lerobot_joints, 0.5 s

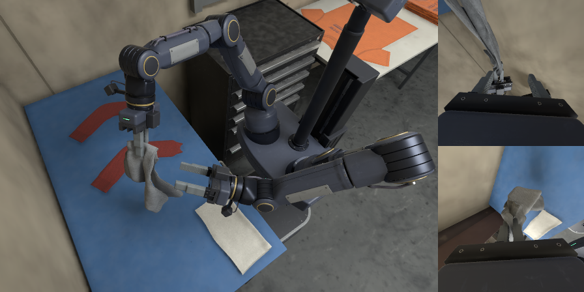R joints -17 29 7 55 -9 77 -108, 581 -81 1256, 35 35 -87, -71 -51 -49, 8. L joints -2 16 11 121 139 51 159, 524 33 1239, 73 -65 20, 50 71 49, 76. Torso joints 530. Base. Camera 625 331 1836, -32 -45 -83, -84 55 2
{"right_j1.pos": -16.9, "right_j2.pos": 28.6, "right_j3.pos": 6.9, "right_j4.pos": 54.9, "right_j5.pos": -9.5, "right_j6.pos": 77.1, "right_j7.pos": -107.8, "right_grip.pos": 7, "left_j1.pos": -1.7, "left_j2.pos": 15.8, "left_j3.pos": 11.2, "left_j4.pos": 121.0, "left_j5.pos": 138.9, "left_j6.pos": 50.7, "left_j7.pos": 159.4, "left_grip.pos": 69, "t1.pos": 529.9, "forward.pos": 0.0, "left.pos": 0.0, "turn_left.pos": 0.0}

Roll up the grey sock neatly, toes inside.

{"right_j1.pos": -22.4, "right_j2.pos": 32.6, "right_j3.pos": 9.5, "right_j4.pos": 46.7, "right_j5.pos": -11.8, "right_j6.pos": 82.5, "right_j7.pos": -112.3, "right_grip.pos": 7, "left_j1.pos": -1.7, "left_j2.pos": 15.8, "left_j3.pos": 11.2, "left_j4.pos": 121.0, "left_j5.pos": 138.9, "left_j6.pos": 50.7, "left_j7.pos": 159.4, "left_grip.pos": 69, "t1.pos": 529.9, "forward.pos": 0.1, "left.pos": 0.0, "turn_left.pos": 0.0}
